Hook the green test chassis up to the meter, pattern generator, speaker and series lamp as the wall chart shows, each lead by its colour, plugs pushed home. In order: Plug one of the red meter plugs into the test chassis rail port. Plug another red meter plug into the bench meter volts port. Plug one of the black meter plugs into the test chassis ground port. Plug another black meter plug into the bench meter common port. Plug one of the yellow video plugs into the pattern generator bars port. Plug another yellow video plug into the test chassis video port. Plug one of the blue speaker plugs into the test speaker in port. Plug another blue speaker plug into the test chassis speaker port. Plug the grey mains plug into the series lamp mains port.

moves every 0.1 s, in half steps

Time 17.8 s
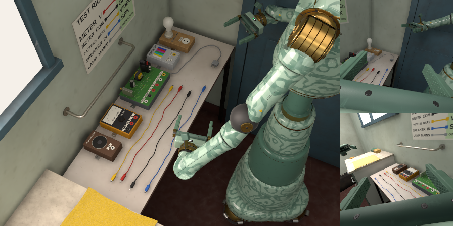C556 R557825575412507453453497588110e649781559 L513825463522507597597507477110e548768426

hold
B501503500
B505510500
B511520501
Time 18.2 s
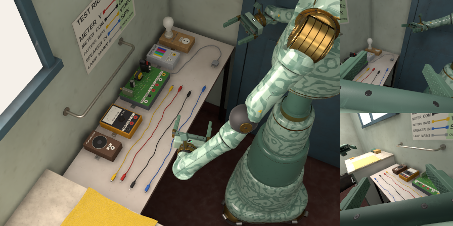C556 R556825574412507453452497588110e647781557 L512824462522508597597507477110e547768425

B516529502
B520538502
B524546502
L499500498 B527552502
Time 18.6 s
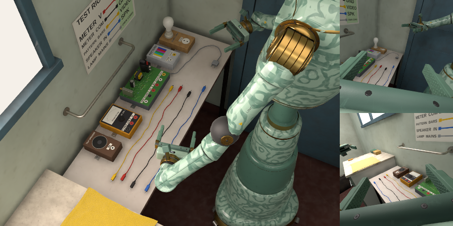C556 R538825562412507452452497588110e632781548 L494825450521507597597507478110e532768414

B530556503
B531558503
B531559503
B530558503
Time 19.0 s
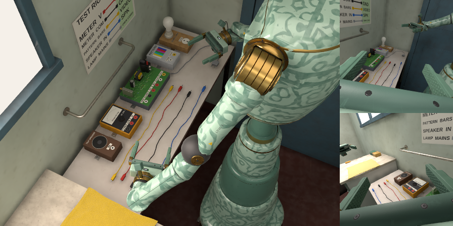C556 R513825546413508451451497587110e608781533 L471825433521507598598507479110e510768398

B529555503
B526550502
B523543502
B519536502
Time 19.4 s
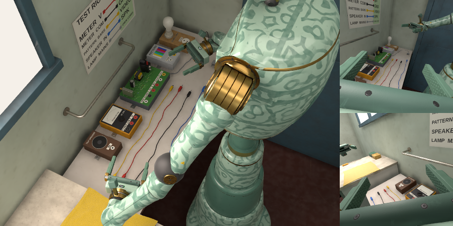C556 R493825532413508451450497587110e587781519 L452825419520507598598506480110e490768384

B514527501
B508516501
hold
hold
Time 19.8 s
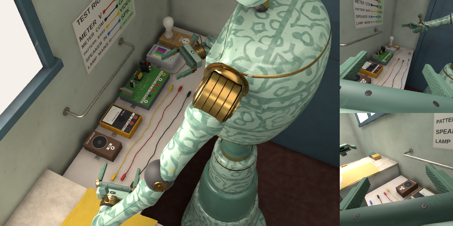C556 R488825528413508451450497587110e580781514 L446825415520507598598506480110e483768379

hold
hold
hold
hold
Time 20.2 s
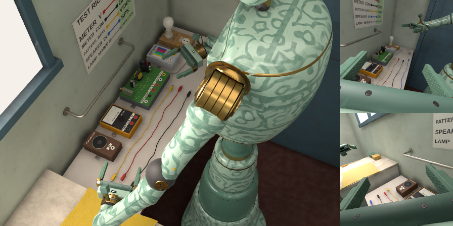C556 R488825528413508451450497587110e580781514 L447825416520507598598507480110e483768379

hold
hold
hold
L501500504500502502500
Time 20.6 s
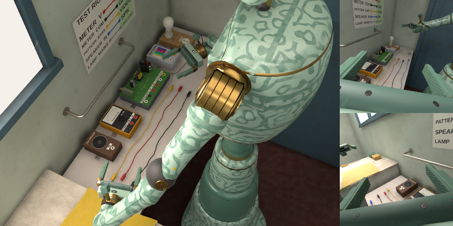C556 R489825529413507451450497587110e580781514 L447825416520507598598507480110e483768379

L502502511499508504500
L506504520496514507500
L509504531495522513500
L515506541493528519500
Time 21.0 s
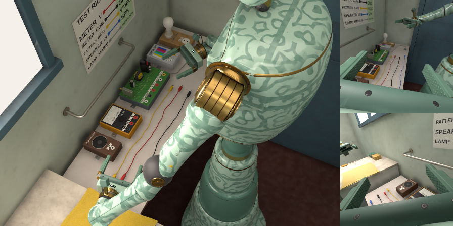C556 R488825528413508451450497587110e580781514 L448825420529511595595512470110e481768382

L516506547493536523500
L519508552492544527500e483496529
L520508556492550533500e479494530
L522510556496556536500e479490536
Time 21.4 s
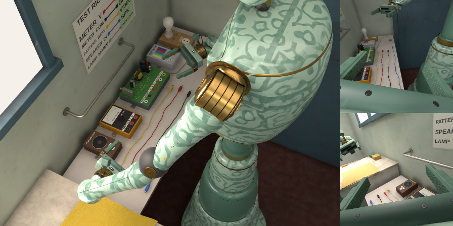C556 R488825528413508451450497587110e580781514 L453827433557526578572530437110e478767388

L522508555497562540500e475490544
L521508552496568542500e477488546
L517506549498574545500e476484550
L510506544500578545500e478484550
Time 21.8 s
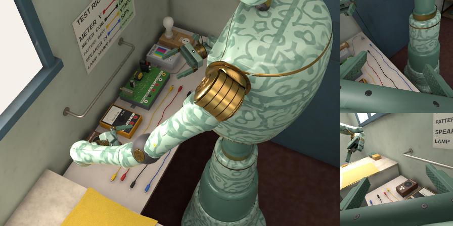C556 R488825528413508451450497587110e580781514 L457829443577549541518544412110e473764398

L505506538502582546500e478482550
L499504533502584546500e478480548
L493500529500588543500e480476549
L486498525501588541500e480476549
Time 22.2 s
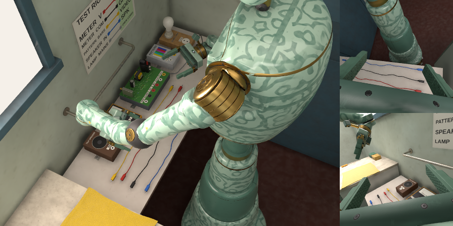C556 R488825528413508451450497587110e580781514 L456830450567574493448540424110e469760409

L478496524500588537500e483474545
L471494520496588534500e486474544
L469490519495584532500e486476540
L465486516491580529500e488474534
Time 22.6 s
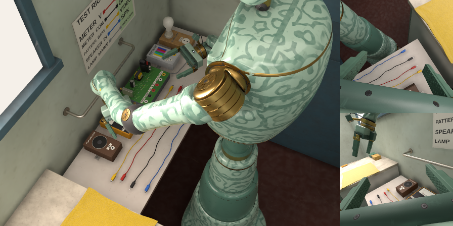C556 R488825528413508451450497587110e580781514 L450828455530586458406520473110e465755418

L465484516490576524500e490476533
L466484515487570522500e491478529
L468482513487562520500e490478524
L471482512486554515500e493480519
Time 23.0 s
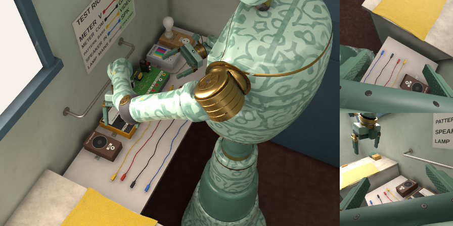C556 R488825528413508451450497587110e580781514 L442825458491583445402504522110e463750424

L473484510487546513500e496484518
L479488510489536510500e497488514
L484488507492528508500e496488509
L489492504493518504500e498492508
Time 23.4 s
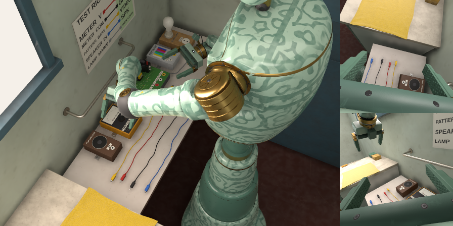C556 R488825528413508451450497587110e580781514 L438822460471577444411500546110e462746427

L493496503497510503500
hold
hold
hold
R499498498502498500500
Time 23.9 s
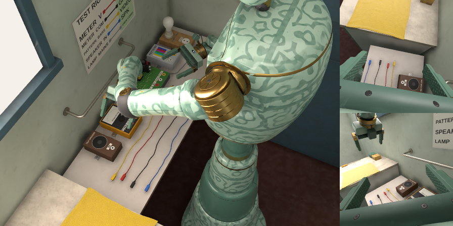C556 R488825528413508451450497587110e580781514 L437822460469577444412500548110e462746427

R493494488505494503500
R482490473513484507500
R471484458522474511500
R466480445531464516500e474496525
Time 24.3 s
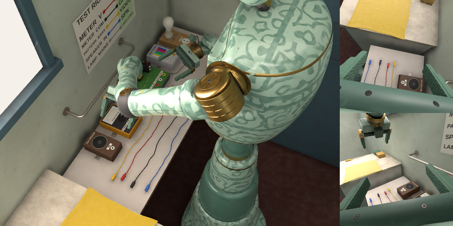C556 R485823523419508442441486580110e577781515 L437822460469577444412500548110e462746427

R465478432541454520500e468494531
R471480423547446526500e459490536
R478484419553438529500e452488538
R490492422560430535500e447484541
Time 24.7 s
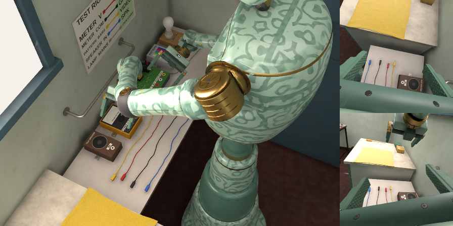C556 R478819507444520419423452542110e568779523 L437822460469577444412500548110e462746427

R502502431563422537500e444480544
R515514446567416538500e441474548
R526524469567410538500e441470550
R535532498567406538500e443464550
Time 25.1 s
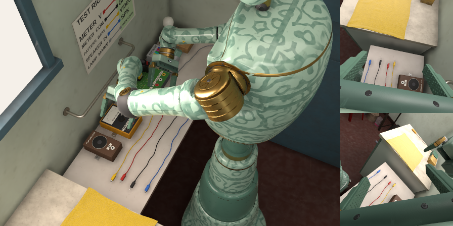C556 R480822495487551415439429466110e556774532 L437822460469577444412500548110e462746427

R541540528568402534500e445460549
R540540559565400528500e448456547
R537536589565400521500e450454546
R531526612563404513500e456452545
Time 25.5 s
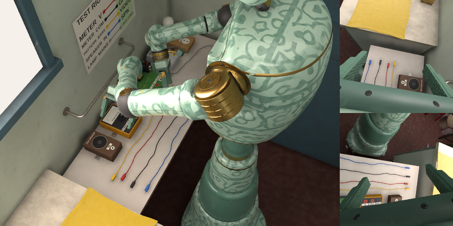C556 R489830507522586454501452412110e546766542 L437822460469577444412500548110e462746427

R526514627558410505500e461452542
R519502636556416499500e467452537
R514488635553422492500e471454534
R509478629548432487500e477458529
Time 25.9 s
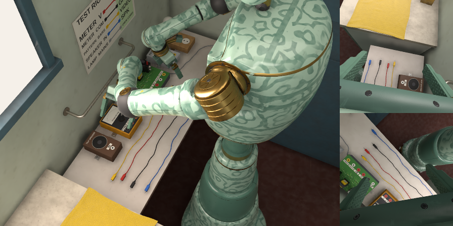C556 R493831535533594511558488419110e539756551 L437822460469577444412500548110e462746427

R505472618542442485500e481462526
R500466605537452484500e484464523
R501468584530462485500e488472518
R501472566525472489500e492478515
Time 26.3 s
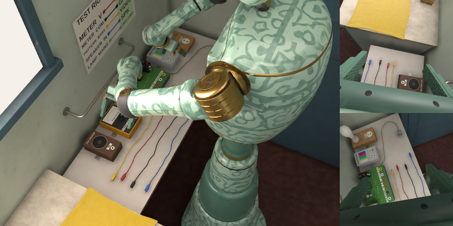C556 R493825557532582547583499445110e536748556 L437822460469577444412500548110e462746427

R500480543516482492500e496484509
R501488523510490494500
hold
hold
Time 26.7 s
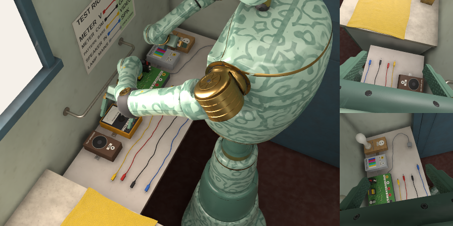C556 R493822563531576557588500453110e535746557 L437822460469577444412500548110e462746427

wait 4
R500498498
hold
hold
R500500498
R500502498 L502502499
R500508500e502510499 L502508499e502510500
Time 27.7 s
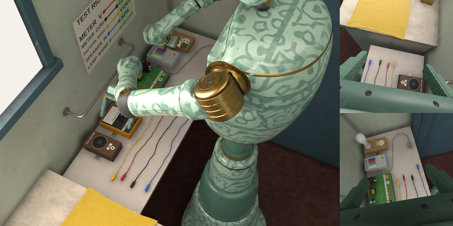C556 R493822563531576557588500453110e535746557 L437822460469577444412500548110e462746427

R502516500e504522501 L500516500e502522499
R502524499e504530501 L500524500e502532499
R500532498e504538501 L500530500e502538499
R500538500e502544499 L500538500e502544499
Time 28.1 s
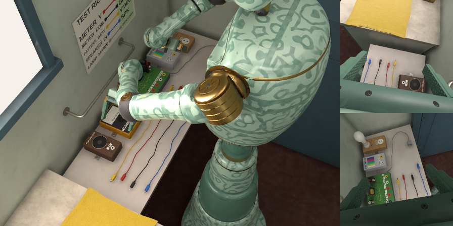C556 R493827563531577556588500453110e536752557 L437828460469577444412500548110e463752427

R500546500e503548497 L500546498e506550499
R500550500e501548494 L500552498e510550502
R500546498e501546496 L502546500e505546503
R502542500e502544500 L502542500e502544500
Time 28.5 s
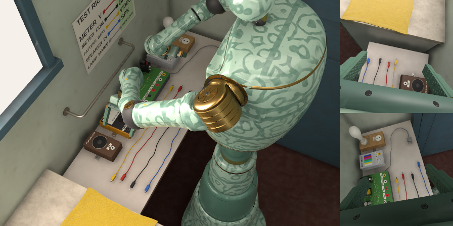C556 R493838563531576557588500453110e536763556 L437838460469577444412500548110e464763427

R502540500e504544501 L500540500e502544499
R500538500e502542500 L500538498e500544498
R500538498e502542500 L500536500e500542498
R500538498e501542502 L500538500e500542500
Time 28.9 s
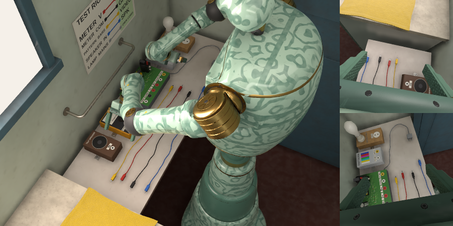C556 R493847563531577557588500453110e536772555 L437847460469577444412500548110e464772427

R502540500e502544500 L500540498e502544500
R500538502e502542500 L502538499e502544500
R500538500e500540500 L502538500e500542500
R500538498e501540502 L500538500500500500500e500542500
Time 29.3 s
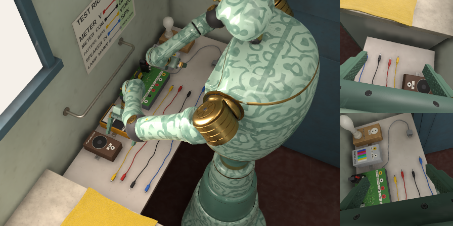C556 R493855563531576557588500453110e536781555 L437855460469577444412500548110e465782426

R500542498e502544500 L500542500e502544500
R500542500e502544500 L500542498e500544500
R500540500e501542502 L502540500e498544500
R502540500e501544502 L500540500e500546500
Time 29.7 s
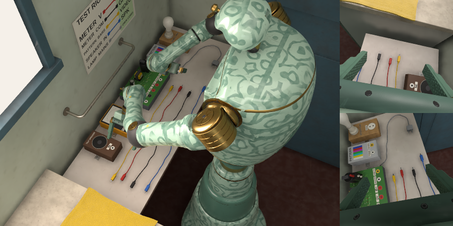C556 R493864563531577557588500453110e537790556 L437864460469577444412500548110e465791426

R502540499e501544502 L500540500e500546498
R500540498e501544502 L500538498e499544498
R500540500e502544500 L500540498e499544498
R500540500e501544502 L500540498e498544500
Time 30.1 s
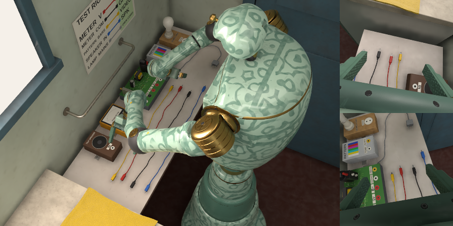C556 R493873563531577557588500453110e537800556 L437873460469577444412500548110e464801426

R502540500e501544502 L502542500e498544500
R500540500e501544502 L500542500e498546500
R500542500e500544502 L500540500e498546500
R500540498e501544504 L500540498e497546497
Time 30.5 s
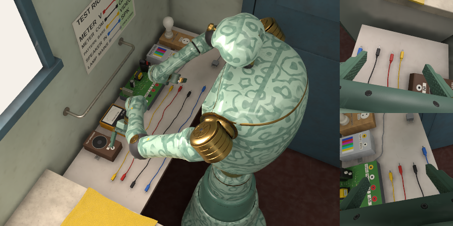C556 R493882563531577557588500453110e537810556 L437882460469577444412500548110e464810425

R502540499e501544504 L500540498e497546497
R502540500e501544504 L502540500e499546498
R502542500e501546502 L502540500e498546500
R500540500e501546502 L500540500e496546499
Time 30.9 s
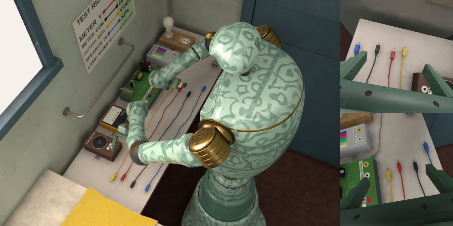C556 R493891563531577557588500453110e537819557 L438891460469577444412500548110e463820425

R500540500e501546504 L500540498e496546499
R500536500e501544506 L500538500e497546497
R500532500e500542508 L500532500e493544496
R500524500e500536508 L500524500e491538494
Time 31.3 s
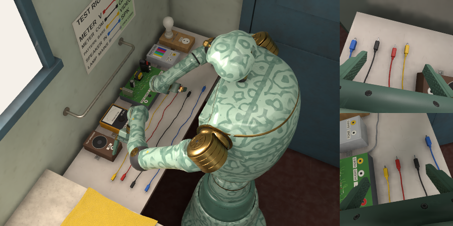C556 R493899563531577557588500453110e537829558 L437899460469577444412500548110e462830424

R500516500e501524504 L500514500e497526497
Re502512500 L500506498e500512500
hold
hold
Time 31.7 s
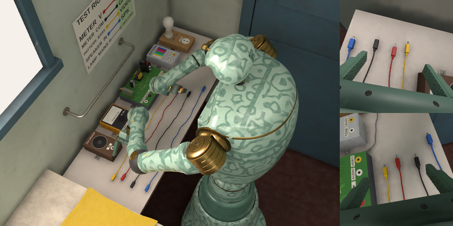C556 R493901563531577557588500453110e538832559 L437901460469577444412500548110e462834423

hold
R502504500500500500460 L500504498500500500460
R508518510500500500460 L496518489500500500460
R513536522500500500460 L491536477500500500460
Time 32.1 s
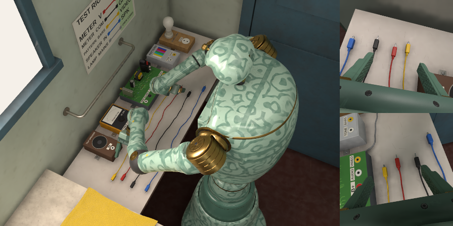C556 R494903564531577557588500453077e538833559 L437903459469577444412500548072e462834423

R519552531500500502460 L487552468500500500460
R522562536500500502460 L486562464500500500464
R522562536500500500485 L486560464
R517556531 L486552470
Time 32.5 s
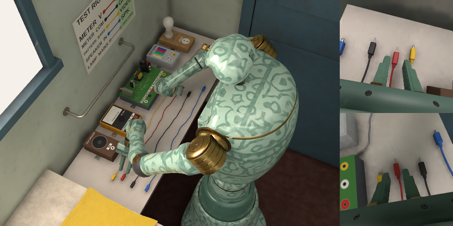C556 R498915572531576556588500452025e540835557 L434915452470576443412500547026e464837422

R512540519 L490538479
R508524510 L495524488
R503514505 L497514493
R501510502 L500510498
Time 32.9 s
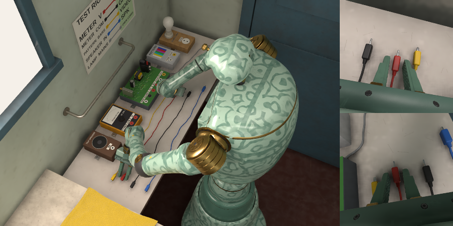C556 R500921575531576557588500452026e540837555 L432921449469577443412500548026e466838422

R500510500 L500508500
R500512500500500502474 L500510500500500500474
hold
L500510500
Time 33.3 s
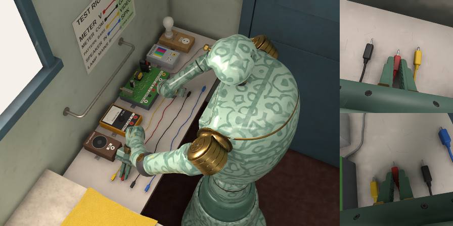C556 R500921574531576557588500452011e540837555 L433921449469576443412500548012e467838423

hold
hold
hold
R499494504 L498488500
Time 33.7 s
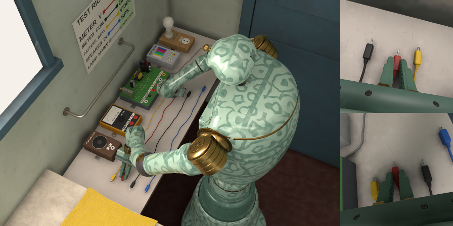C556 R500921574531576557588500452012e540837555 L433921449469576443412500548012e467838423

R497472503501502504500 L497464503503500503500
R495444503510508519500 L499426512510494517500
R496430501520516538500 L507402522517488533500e471480458
R496434501523522551500 L509400539526484545500
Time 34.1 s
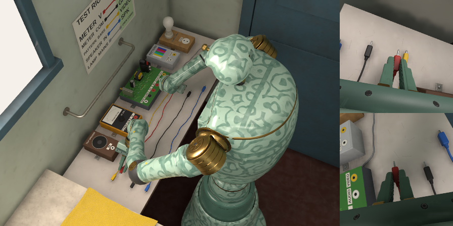C556 R499910575520576562582521447012e546834562 L433905453459576450411481542012e461836414

R491442502522524556500e540484532 L512414554534482549500
R489450504516524561500 L515434565542482547500
R487452501512524564500 L519450574551482545500
R488456497505524565500 L524464580558482540500
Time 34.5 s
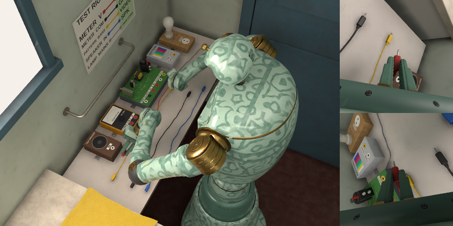C556 R496899575498573568552559438012e555832568 L437892467440573468420442516012e461836414

R484458496499522566500 L525476584562484533500
R480460497493520566500 L525488586566486526500
R477464495486520567500 L527494585569486520500e508504516
R467476490481520565500 L529500585573486511500
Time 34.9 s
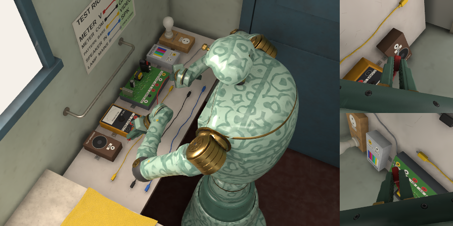C556 R491891574473571565509569428012e565829572 L442889486429570496433431474012e464838418

R460492488475518564500e521494507 L528504589575488503500
R455506491469518563500e518494504 L526508592575488495500
R453516497463516559500e518498502 L523512594573490488500
R452524501456514555500e518500500 L520518599571492480500
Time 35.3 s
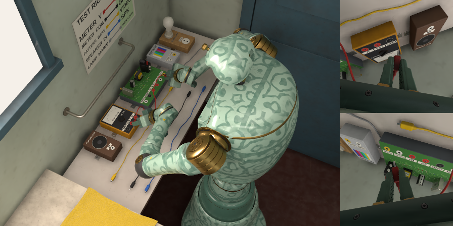C556 R481893573450568554471545416012e569829573 L448892506431568527435459436012e466839421

R454526504453514553500e516504500 L511526601568492475500
R455530508452514546500e509506498 L495532589555494474500
R456532510454510537500 L482536570543496475500
R467524509468506523500 L477528544525500483500
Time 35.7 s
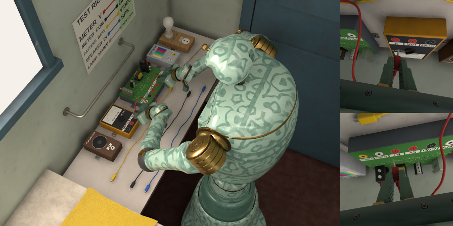C556 R472899575434565537454504411012e570830572 L446898523441565548434497425012e469839428

R480516506485502511500 L483518521510502492500
R491508502 L491508504
R498502501 L498502500502500500500
hold
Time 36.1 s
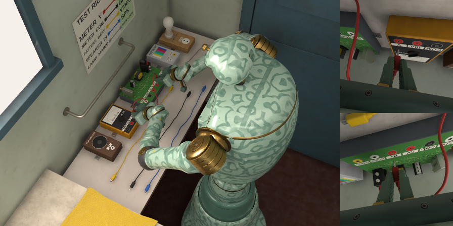C556 R470901575432564535454500411012e569831571 L444900525443565550434500425012e469838429

hold
L500500500
hold
hold
R500506500 L501506502
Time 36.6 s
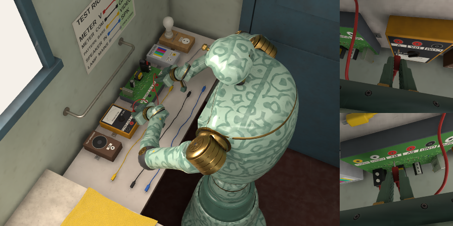C556 R470901575432564535454500411012e569831571 L444900525443565550434500425012e469838429

R498516501 L503514503
R498520501 L505516503
R500516500 L502514500
R500512500 L500514500
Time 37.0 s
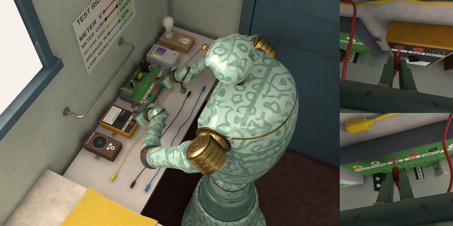C556 R470905576432565535454500411012e568833569 L445904525443565550434500425012e471839431

R500512498 L500514498
R500514498 L502514499
R502516499 L502516500e504498507
R500518500 L500514498e503498507
